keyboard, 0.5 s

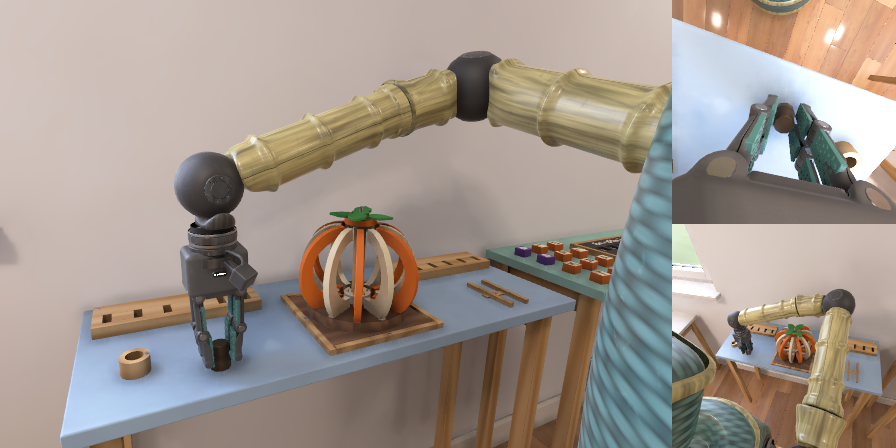R -158 314 530, 1 100 0, -87 1 -49, 26. Camera 348, 1 24 97, 100 -3 0

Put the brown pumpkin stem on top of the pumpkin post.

> d16 r55 w14 q4 x25
